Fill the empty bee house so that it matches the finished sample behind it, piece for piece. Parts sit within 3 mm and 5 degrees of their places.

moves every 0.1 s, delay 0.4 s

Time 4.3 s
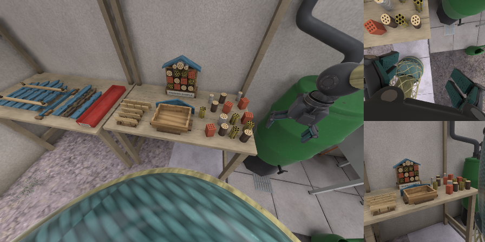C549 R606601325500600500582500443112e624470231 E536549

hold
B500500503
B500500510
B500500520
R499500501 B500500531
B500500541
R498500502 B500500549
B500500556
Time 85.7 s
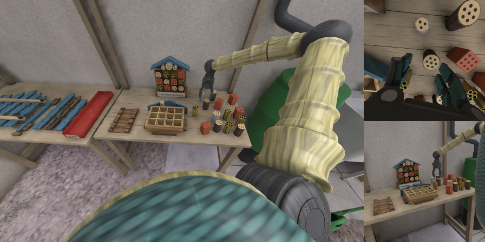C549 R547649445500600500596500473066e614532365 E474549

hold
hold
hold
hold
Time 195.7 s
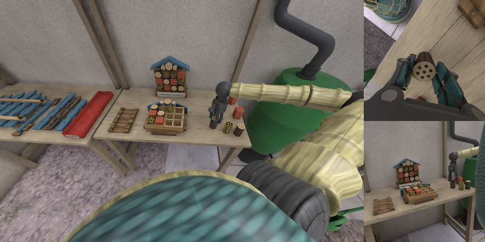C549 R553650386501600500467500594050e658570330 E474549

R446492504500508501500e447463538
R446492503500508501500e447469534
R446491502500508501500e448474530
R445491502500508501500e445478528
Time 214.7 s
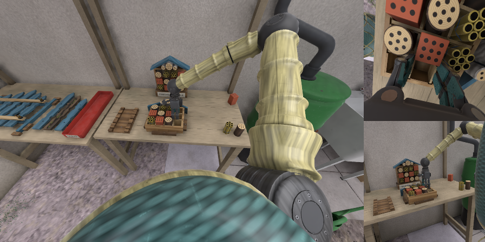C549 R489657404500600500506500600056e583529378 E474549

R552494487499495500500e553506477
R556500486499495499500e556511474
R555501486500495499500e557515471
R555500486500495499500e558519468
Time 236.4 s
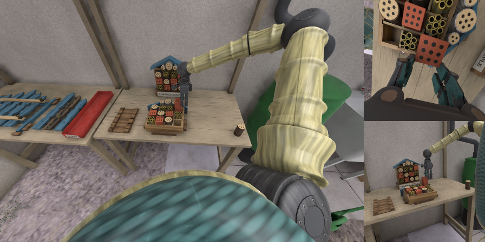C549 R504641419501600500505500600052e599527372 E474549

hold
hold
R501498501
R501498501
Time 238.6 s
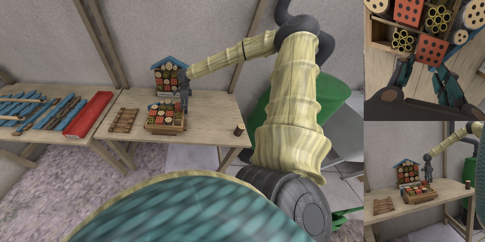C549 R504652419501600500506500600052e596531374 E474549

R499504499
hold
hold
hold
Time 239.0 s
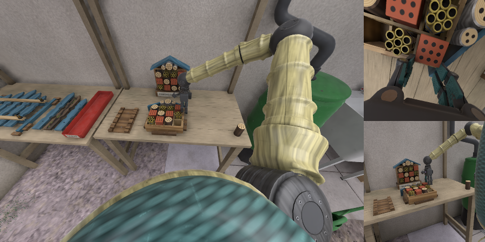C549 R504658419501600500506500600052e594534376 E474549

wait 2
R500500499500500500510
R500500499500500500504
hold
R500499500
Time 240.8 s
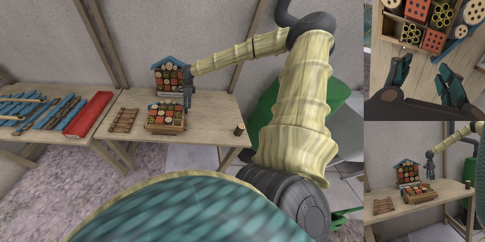C549 R512643416501600501502499600065e604528370 E474549

R550501478500493499500e553533461
R547501480499494499500e549539461
R543501483499494499500
R537501484499495499500
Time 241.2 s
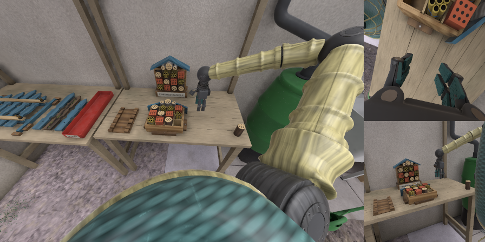C549 R534642408500600501492499600065e628535357 E474549

R532501485499496499500
R529500487500496499500
R529501488500496499500e520567467
R531502486499496499500e515563465
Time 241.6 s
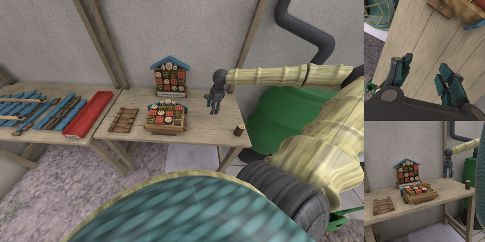C549 R555642399500600501482499598065e654557335 E474549

R534501485499495498500e513549464
R536500484500495499500e512538461
R541500482500495499500e510538457
R545500480500494499500
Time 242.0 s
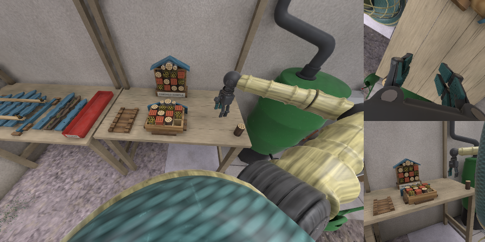C549 R566642394499600501477499597065e662580324 E474549

R548502480499493499500
R549505480499493498500
R540512483500495498500e506512459
R529519487500497499500e509492468
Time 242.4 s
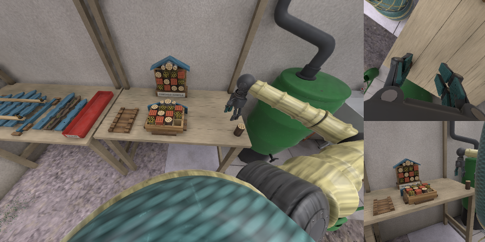C549 R585642387499600501468499595065e668605302 E474549

R515519493e509482482
R504515497e505487493
R500508500
hold
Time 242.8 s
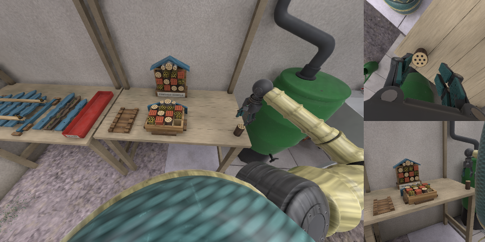C549 R600646380500600501462499592065e669613287 E474549

hold
hold
hold
hold
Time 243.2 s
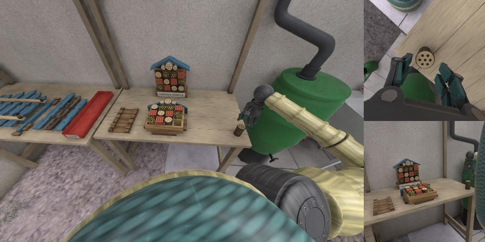C549 R603651379500600500461500592065e672608282 E474549

R499499499
hold
hold
hold
R499504499
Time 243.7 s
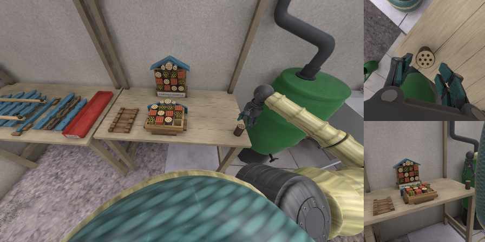C549 R603651379500600500461500592065e672608282 E474549

R500510499500499499500
R500517499
R499520499500500500500
R499517499e499505497
R500511500e499504498
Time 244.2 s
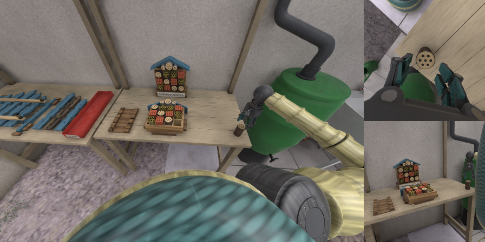C549 R603653379501600500460500592065e672608282 E474549

R500505500
hold
hold
R499499500500500500477
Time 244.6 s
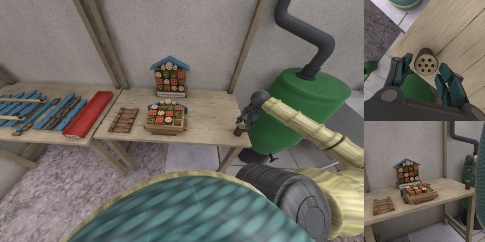C549 R603660379501600500460500592065e672609281 E474549

hold
hold
hold
hold
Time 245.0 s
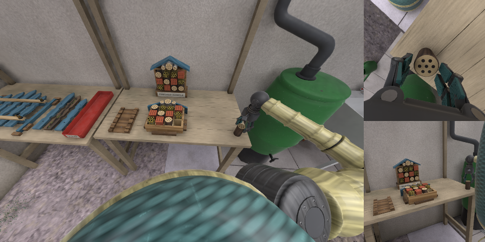C549 R603661379501600500460500592059e672609281 E474549

hold
R488497500500503500500
R475494501500507500500
R461490503500511500500e497489531
R451487504500515500500e496483540
R446486504500518500500e494475547
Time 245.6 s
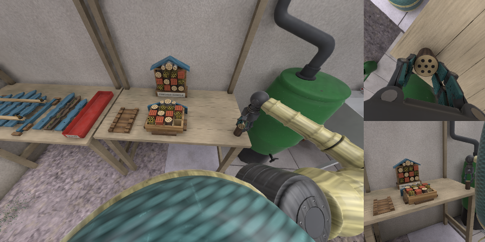C549 R603661379501600500460500592050e672609281 E474549

R444486504500518501500
R445486504500518501500
R445486504500518501500
R447487504500518501500
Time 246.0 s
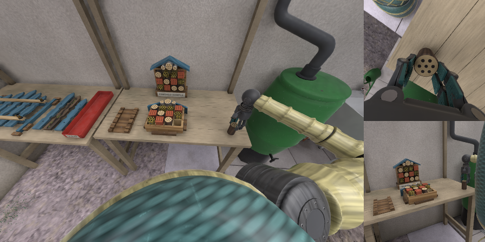C549 R588658380501600500475500597050e670604293 E474549

R449487504500517501500
R449487504501517501500
R449487504500517501500
R448487504500517501500
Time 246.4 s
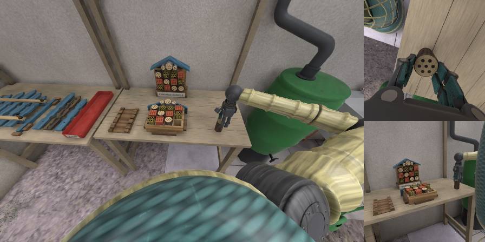C549 R562652382501600500506500600050e663579323 E474549

R446486504500518501500
R445486504500518501500e449459542
R444486504500518501500e448465538
R444487504500518501500e446470535
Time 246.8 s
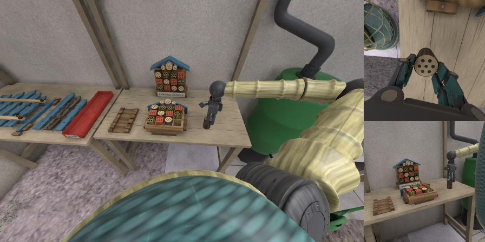C549 R541647383501600500531500595050e646555345 E474549

R444488505500518501500e446474531
R448492504500517501500e449480527
R455496503501515501500e456486522
R468501502501510501500
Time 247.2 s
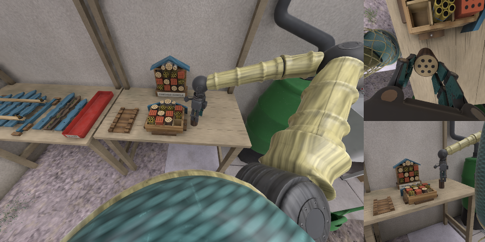C549 R518641385501600500555499584050e624539361 E474549

R481505502
R491505501500501501500
R496502500
hold
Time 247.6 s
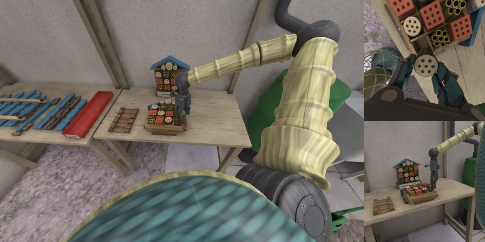C549 R498639386501600500573499568050e605532371 E474549

hold
hold
hold
hold
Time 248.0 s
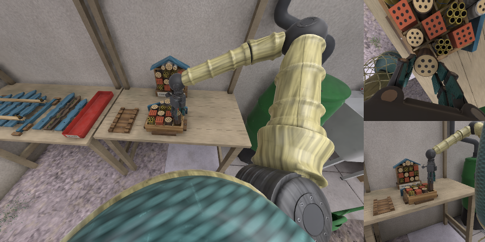C549 R494641386500600500574500567050e602532372 E474549

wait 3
R499502500
R499505499
R499508499
R500510499500501500500
R500513500
R499515500500500500500e496507504
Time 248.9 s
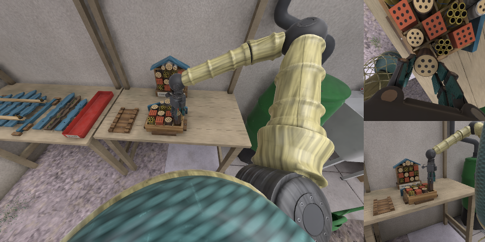C549 R494641387500600500574500567050e602532372 E474549

R499516500e495509505
R499517499e495509505
R500516499e495506504
R500516499e495507504
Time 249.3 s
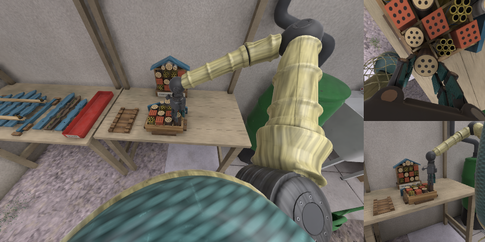C549 R494646386500600500575500566050e600533374 E474549

R500513500e495508504
R500510500
R500506499
R500504499
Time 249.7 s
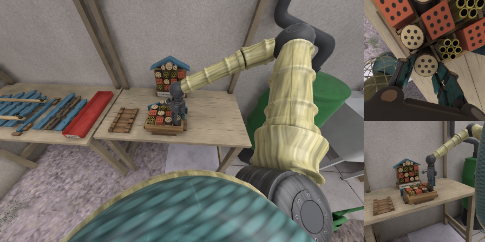C549 R494653386501600500575500567050e598536375 E474549

hold
hold
hold
hold
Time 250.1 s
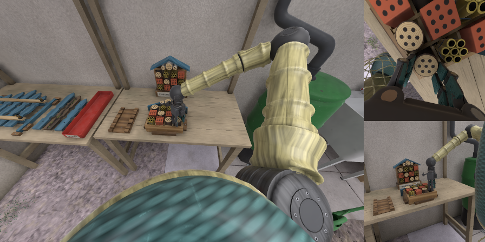C549 R494658386501600500575500567050e597539377 E474549

hold
R499500500500500500510
R499500500500500500508
hold
R500500499
R500494499
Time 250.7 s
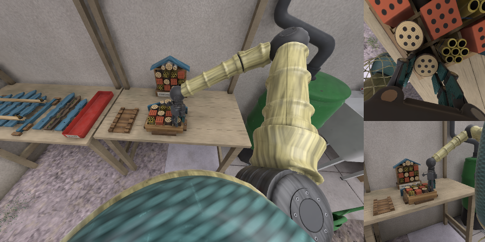C549 R494659386500600500575500567050e597539377 E474549

R500484499
R500470500500500500532e508488492
R500458499e512485489
R507453498e519484485
